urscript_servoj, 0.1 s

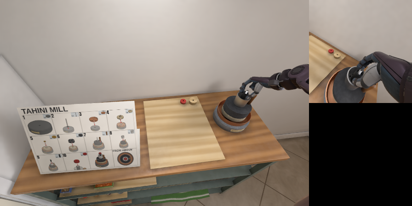R joints 81 67 -99 49 133 -48 -32, 544 -481 199, 0 29 -96, 100 2 1, 30, tips 13 18 105, 20 61 106, 6 61 106, -8 34 55, -18 33 49. Torso joints 805. Base. Camera 129 -14 664, 66 -8 -75, -13 -99 0
servoj([1.4198, 1.1641, -1.7243, 0.8500, 2.3285, -0.8376, -0.5568])
rq_move(161)
set_thumb([0.013, 0.018, 0.105])
set_index([0.020, 0.061, 0.106])
set_middle([0.006, 0.061, 0.106])
set_ring([-0.008, 0.034, 0.055])
set_little([-0.018, 0.033, 0.049])
set_torso([0.805])
set_base([0.000, 0.000, 0.0000])

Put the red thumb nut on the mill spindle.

servoj([1.4473, 1.1588, -1.7049, 0.7945, 2.3215, -0.8878, -0.5712])
rq_move(155)
set_thumb([0.012, 0.015, 0.105])
set_index([0.020, 0.064, 0.106])
set_middle([0.005, 0.064, 0.106])
set_ring([-0.008, 0.034, 0.056])
set_little([-0.018, 0.033, 0.050])
set_base([0.000, 0.000, -0.0002])
